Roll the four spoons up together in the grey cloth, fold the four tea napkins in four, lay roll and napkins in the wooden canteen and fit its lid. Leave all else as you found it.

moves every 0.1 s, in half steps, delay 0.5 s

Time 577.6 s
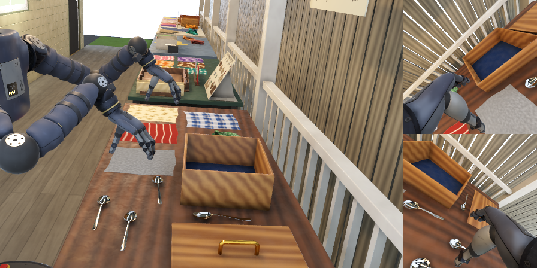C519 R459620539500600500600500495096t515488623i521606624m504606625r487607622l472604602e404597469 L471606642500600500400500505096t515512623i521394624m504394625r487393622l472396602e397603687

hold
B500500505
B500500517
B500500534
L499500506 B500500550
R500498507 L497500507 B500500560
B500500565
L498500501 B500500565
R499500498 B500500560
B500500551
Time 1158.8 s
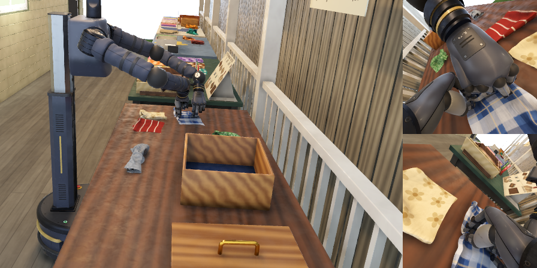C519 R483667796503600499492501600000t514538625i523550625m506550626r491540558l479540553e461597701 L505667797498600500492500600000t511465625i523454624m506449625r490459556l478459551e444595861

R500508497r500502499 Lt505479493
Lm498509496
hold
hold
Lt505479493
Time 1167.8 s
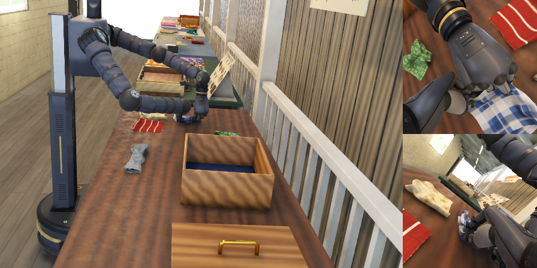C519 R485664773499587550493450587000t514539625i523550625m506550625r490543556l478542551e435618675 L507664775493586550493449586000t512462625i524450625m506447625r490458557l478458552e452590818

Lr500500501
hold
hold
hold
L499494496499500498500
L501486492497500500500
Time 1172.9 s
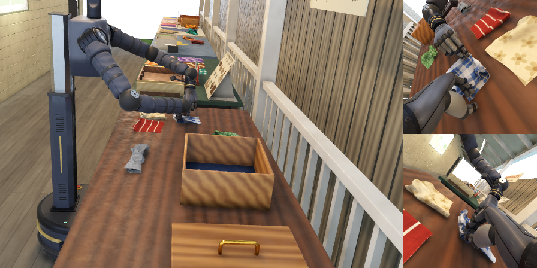C519 R485664773499587550493450587000t514539625i523550625m506550625r490543556l478542551e435618675 L493667809499599513492487599020t515471624i524436625m506435625r490460566l479461559e435599874

L514502500
L516504498
L519504499i501497501
L519502499
L519504499
L516504498i500496501
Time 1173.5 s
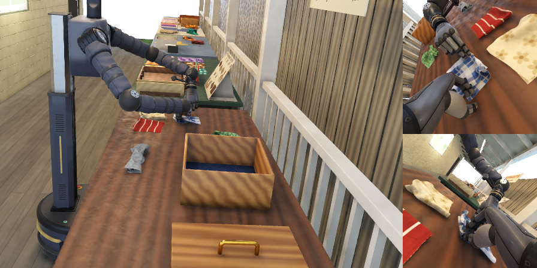C519 R485664773499587550493450587000t514539625i523550625m506550625r490543556l478542551e435618675 L495667809499599513492487599020t515471624i524437625m506436625r490460566l479461559e436599873

L513504501
L510504500
L507504500
hold
L503506500i500497500
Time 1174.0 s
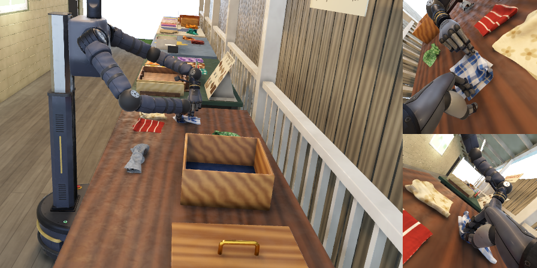C519 R485664773499587550493450587000t514539625i523550625m506550625r490543556l478542551e435618675 L500667808499599513493487599020t515471624i524436625m506435625r490460566l479461559e438599869

hold
hold
hold
L498504501
Rt503517494i499495498m500493496r500500501l500499501
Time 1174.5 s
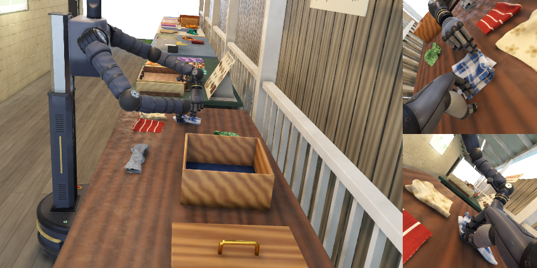C519 R485664773499587550493450587000t514539625i523550625m506550625r490543556l478542551e435618675 L502667808499599513493487599021t515471624i524435626m506435625r490460566l479461559e439599867

Rt502506497i500503499m500502498r500499502l501498503
Rt501494500i501512501m500511500r500498505l501498506
Rt501490500i501515501m500514500r500498508l501498507
Rt500487501i500513501m500513501r500498507
Rt500493500i500506500m500506500l500499503
Ri500501500m500502500r500500502 Li500498501
Rl500500501
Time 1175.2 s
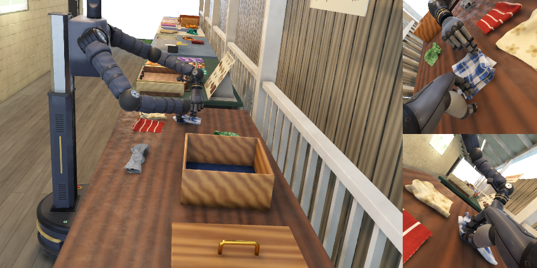C519 R485664773499587550493450587000t515540624i523552625m506552625r490542557l478541553e435618675 L502667808499599513493487599021t515471624i524435625m506436625r490460566l479461559e440599867

Rr500500501
L500504500501500502500
hold
Li501498501
hold
hold
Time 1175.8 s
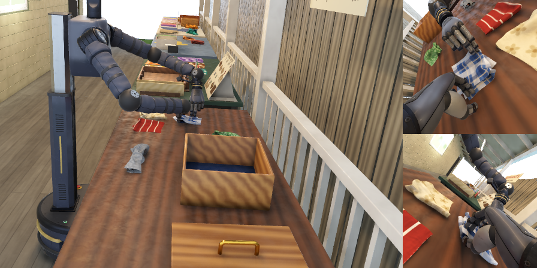C519 R485664773499587550493450587021t515529624i524565626m506565625r490540565l478539559e435618675 L502667808499599513493487599021t515471624i523435625m506435625r490460566l479461559e440599867

hold
R505494497 L497498502
R509488491499502498500 L494488502502498499500
R508482487499504496500e500482483 L493476500500496497500
R506476484501506494500 L491468501499494496500i499501499
R498468480503512493500 L490458500499492496500
R490464475503518493500 L490452500498488497500i500502499
R488460477505524497500 L491450501498484497500i500501500
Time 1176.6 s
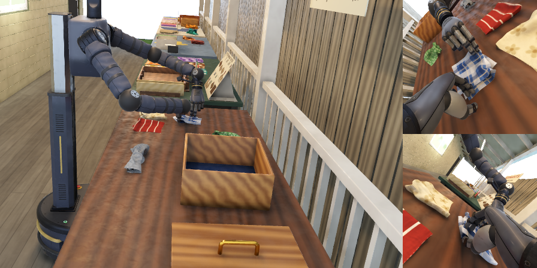C519 R485664773499587550493450587021t515529624i524565626m506565625r490540566l478539560e435618675 L502667808498599514493486599021t515471624i524435626m506435625r490460566l479461559e440599867

R493456483507530500500 L494452502499482496500
R500456493508532504500 L498458504498482494500
R507460500509532506500 L499468506498482497500
R512462503507532507500e513452476 L499474506498484497500
R513462505507530507500e523442481 L502474506499484496500e493482517
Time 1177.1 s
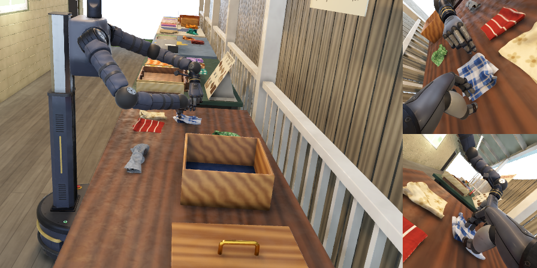C519 R486656768508586550499450587021t515529624i524565626m506565625r490540566l478539560e432613667 L500657808501599513485487598021t515471624i524435625m506435625r490460566l479461559e437595874

R509464509509522506500e501490494 L502478503499486496500e497482512
R505474507507520507500e472542505 L501484504499488498500
R507482500505520507500e468552511 L500488503499490498500
R513476501505522507500 L502484503500490497500
R513468505506526508500 L501480504500486497500
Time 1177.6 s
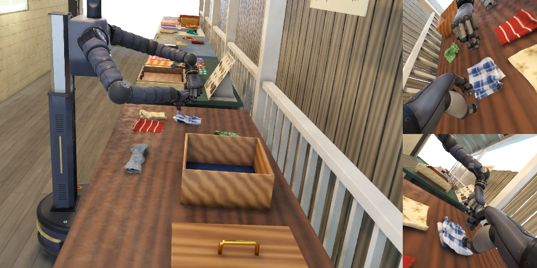C519 R486646766519583552523445580021t515529624i524565626m506565625r490540566l478539560e428604658 L499647809503599512470489595021t515471624i524435626m506435625r490460566l479461559e434591880

R517464507509532509500 L502476506498484497500
R520462510510534510500 L503476508498484497500
R522462514508532511500 L507478510499482496500
R524462520509530513500 L511478509499482496500
R527460525512528513500 L514480510500484497500
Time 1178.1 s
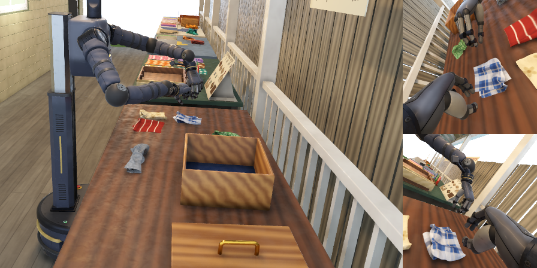C519 R489636767526581552545442568021t515529624i524565626m506565625r490540566l478539560e424610659 L500641810505599512457491590021t515471624i524435626m506435625r490460566l479461559e433587883

R529460531512528516500 L515482511500484497500
R529460533512528516500 L517482513500484497500
R530460535510528515500 L517480513500484497500
R530460535512528516500 L518480512499484496500
R529460533512526516500 L518482512499484496500
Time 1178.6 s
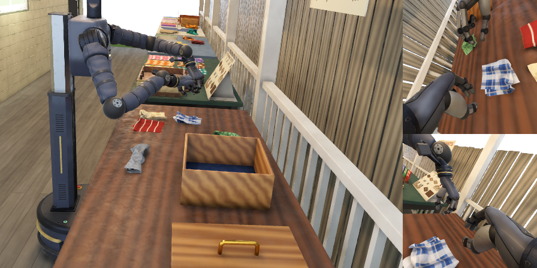C519 R495627770533580550566443549021t515529624i524565626m506565625r490540566l478539560e420628673 L501636812506599511444494583021t515471624i524435626m506435625r490460566l479461559e431585885

R529462531510526515500e540492572 L517484513500486497500
R527464530509524513500e543480553 L515484511500486497500
R524470527509520513500e543472536 L513486508500488497500
R520474520508518511500e540470521 L512488506500490497500
R514480517506514508500e534472513 L509490506502492499500
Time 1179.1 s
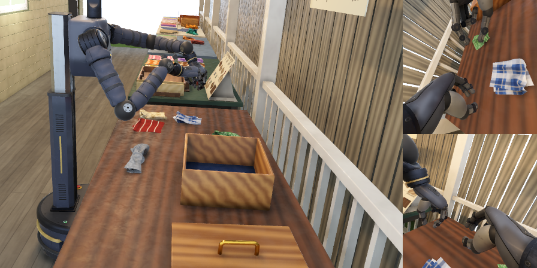C519 R504615779534579551586452519021t515529624i524565626m506565625r490540566l478539560e428635697 L506630816507599512430496572021t515471624i524435626m506435625r490460566l479461559e432583886

R509484513503510505500e526478509 L506492505502494499500
R506490508502506503500e516486506 L504496502
R502496503e507494503 L501498502500498500500
Re502500499
hold
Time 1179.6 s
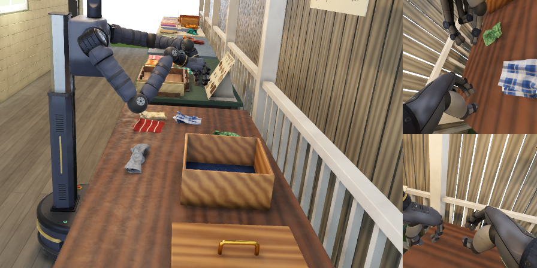C519 R511606787534579551593463495021t515529624i524565626m506565625r490540566l478539560e439630711 L510626819508599513422498562021t515471624i524435626m506435625r490460566l479461559e433581885

L499500498
hold
hold
L499500498
hold
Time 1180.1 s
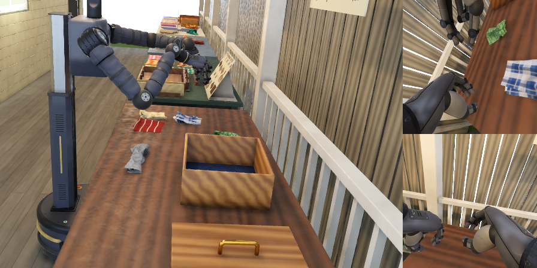C519 R513603789534579551593466490021t515529624i524565626m506565625r490540566l478539560e443626712 L512625820508599514420498560021t515471624i524435626m506435625r490460566l479461559e433580885

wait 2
R505504489498502501500t500495500i500505499m500505500e507490485
R510510480495504503500e510488476
R517516468492504506500i500504500
R519520462491504509500
R523524454488506511500
R528528446487508512500
R532532438484508512500
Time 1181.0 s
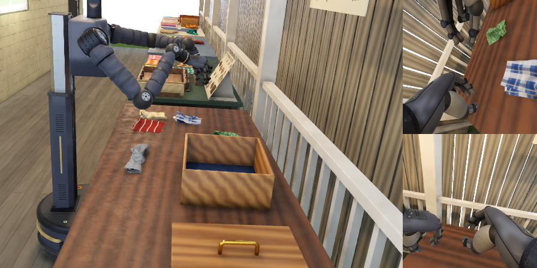C519 R513604787534580550594466489025t515527624i524567625m506567625r490540566l478539560e444626711 L511625819508599514420498560021t515471624i524435626m506435625r490460566l479461559e433580885

R534534434482508513500
R536536430482510513500
R535538433483510514500
R537540434483508514500e510480476
R536542437483508514500
